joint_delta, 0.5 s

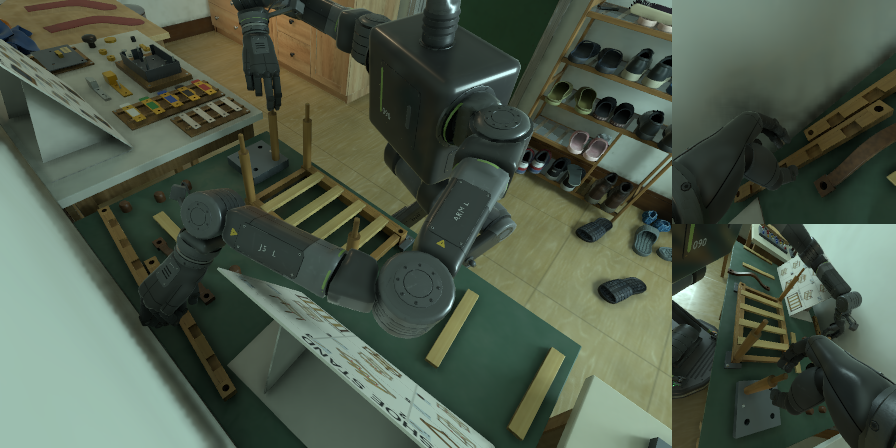R joints 102 76 -72 130 120 -72 -26, 331 -201 202, 0 0 -100, 14 99 0, 34, tips 15 22 124, 24 72 126, 6 72 125, -10 41 66, -21 39 59. L joints 85 36 -78 88 45 -79 70, 635 186 59, 0 0 -100, -96 -27 0, 35, tips 15 -22 125, 24 -71 125, 6 -72 125, -10 -41 67, -21 -39 59. Torso joints 190. Base. Camera 533 550 635, -32 -58 -75, -91 41 7

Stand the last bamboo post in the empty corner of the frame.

R500495500501497502506500t500500500m500500500r500500499l500501499 L499501500499500502499500t499500500i500500500m500500500r500500500l500500500 B500500500
